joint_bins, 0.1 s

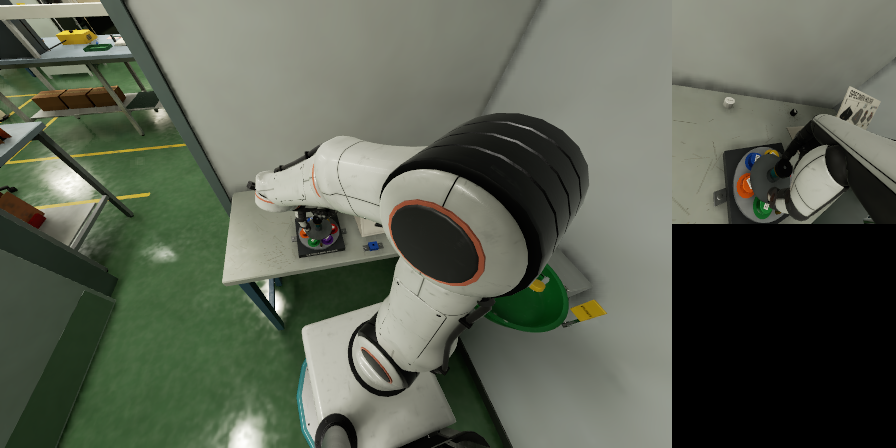R joints -25 -1 131 -64 60 91, 498 72 109, 0 0 -100, 64 -77 0, 30, tips 21 32 177, 20 106 178, 9 62 105, -14 57 94, -31 55 84. Torso joints 518. Base. Head -16 52. Camera 13 136 717, 58 -17 -79, -28 -96 0

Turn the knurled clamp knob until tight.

128 128 128 128 128 128 52 128 128 128 128 128 128 128 128 128 128 128 128 128 128 128 128 128 128 128 128 128
